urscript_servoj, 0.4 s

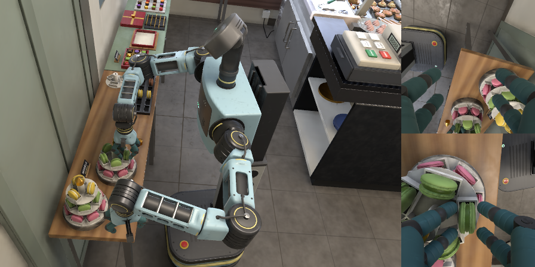R joints 73 19 -82 101 -105 95 91, 408 1 123, 0 0 -100, -98 19 0, 22, tips 19 -20 131, 19 19 131, -19 19 131, -19 -21 131. L joints 108 86 -99 109 -76 93 30, 411 374 241, 2 -21 -98, 99 11 0, 63, tips 19 40 131, 19 -40 131, -19 -40 131, -19 40 131. Torso joints 692. Base. Camera 378 896 1203, -19 -66 -73, -98 16 11
servoj([1.2727, 0.3229, -1.4360, 1.7578, -1.8412, 1.6536, 1.5960]) # right
rq_move(204) # right
set_thumb([0.019, -0.020, 0.131]) # right
set_index([0.019, 0.019, 0.131]) # right
set_middle([-0.019, 0.019, 0.131]) # right
set_ring([-0.019, -0.021, 0.131]) # right
servoj([1.8901, 1.5047, -1.7235, 1.8993, -1.3186, 1.6145, 0.5285]) # left
rq_move(110) # left
set_thumb([0.019, 0.040, 0.131]) # left
set_index([0.019, -0.040, 0.131]) # left
set_middle([-0.019, -0.040, 0.131]) # left
set_ring([-0.019, 0.040, 0.131]) # left
set_torso([0.692])
set_base([0.000, 0.000, 0.0000])

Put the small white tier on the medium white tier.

servoj([1.3022, 0.3690, -1.3886, 1.9224, -1.7797, 1.7277, 1.7057]) # right
rq_move(199) # right
set_thumb([0.019, -0.021, 0.131]) # right
set_index([0.019, 0.020, 0.131]) # right
set_middle([-0.019, 0.020, 0.131]) # right
set_ring([-0.019, -0.020, 0.131]) # right
servoj([1.8903, 1.5045, -1.7233, 1.9001, -1.3186, 1.6147, 0.5297]) # left
set_base([0.000, 0.000, 0.0001])
